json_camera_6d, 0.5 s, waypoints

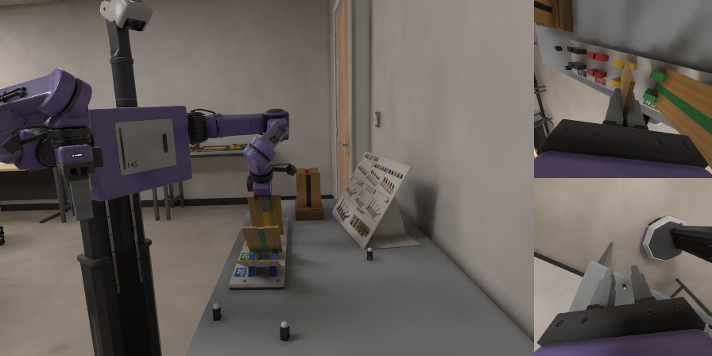R -344 61 683, 5 98 19, -58 -13 81, 30. L -5 88 1148, 8 75 66, -4 66 -75, 9. Base. Camera 472, -5 -98 -19
{"right": {"position": [-0.344, 0.061, 0.683], "rotation": [-0.815, 0.154, -0.559, -0.577, -0.126, 0.807], "gripper": 0.030}, "left": {"position": [-0.005, 0.088, 1.148], "rotation": [0.996, -0.031, -0.080, -0.040, 0.660, -0.750], "gripper": 0.009}, "base": [0.000, 0.000, 0.000]}

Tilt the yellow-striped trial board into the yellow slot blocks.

{"right": {"position": [-0.344, 0.060, 0.684], "rotation": [-0.815, 0.153, -0.559, -0.577, -0.126, 0.807], "gripper": 0.030}, "left": {"position": [-0.005, 0.094, 1.154], "rotation": [0.996, -0.031, -0.079, -0.039, 0.661, -0.750], "gripper": 0.000}, "base": [0.000, 0.000, 0.000]}
